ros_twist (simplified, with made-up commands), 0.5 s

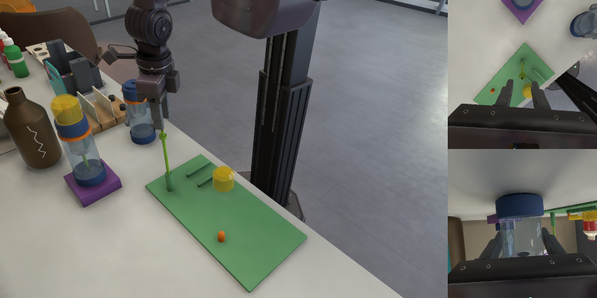R 407 -97 866, 58 74 -34, -78 62 0, 70. L 439 159 1041, 0 0 -100, -70 -72 0, 34. Base. Camera 668 718 1454, -44 -62 -65, -82 58 1

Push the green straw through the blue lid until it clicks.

right_twist: {linear: {x: 0.000, y: 0.000, z: 0.000}, angular: {x: 0.00, y: 0.00, z: 0.00}}
right_gripper: {position: 0.060}
left_twist: {linear: {x: -0.003, y: -0.004, z: -0.056}, angular: {x: 0.00, y: 0.00, z: 0.00}}
left_gripper: {position: 0.034}
cmd_vel: {linear: {x: 0.000, y: 0.000}, angular: {z: 0.000}}
